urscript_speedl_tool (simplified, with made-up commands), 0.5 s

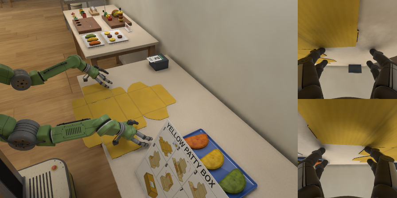R -39 790 662, 58 70 41, -58 0 82, 99, tips 18 -63 147, 18 52 148, -18 62 147, -18 -63 146. L -290 793 1147, 67 70 24, -34 1 94, 112, tips 18 64 146, 18 -64 146, -18 -62 147, -18 62 147. Base. Camera 1618, 0 65 76, 100 0 0

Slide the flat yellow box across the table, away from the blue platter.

right: speedl(in_tool([0.031, 0.053, -0.032, 0.02, 0.00, 0.02]), a=5)
right: rq_move(1)
right: set_thumb([0.000, 0.000, 0.000])
right: set_index([0.000, 0.020, -0.009])
right: set_middle([0.000, 0.000, 0.000])
right: set_ring([0.000, 0.000, 0.000])
left: speedl(in_tool([0.028, 0.040, -0.030, 0.02, 0.01, 0.01]), a=5)
left: rq_move(4)
left: set_thumb([-0.001, -0.003, 0.001])
left: set_index([0.000, 0.002, 0.001])
left: set_middle([0.000, 0.000, 0.000])
left: set_ring([0.000, 0.000, 0.000])
set_base([0.000, 0.000, 0.000])
